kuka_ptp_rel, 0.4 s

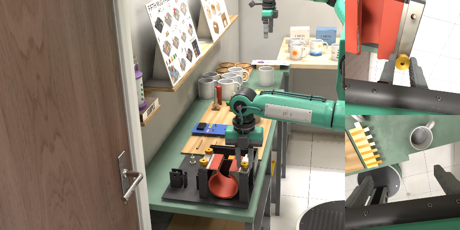R joints 136 64 -120 104 112 -98 37, 517 -396 307, 0 0 -100, 0 -100 0, 110. L joints 87 102 -83 103 92 -94 -81, 375 659 147, 0 -1 -100, -99 -14 0, 24. Torso joints 566. Base. Camera 69 1851 849, 38 -84 -39, -92 -38 -7

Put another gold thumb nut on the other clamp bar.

L: PTP_REL {A1 0.10, A2 0.07, A3 -0.08, A4 0.10, A5 -0.09, A6 0.09, A7 -44.16}
L: GRIP(0.0)
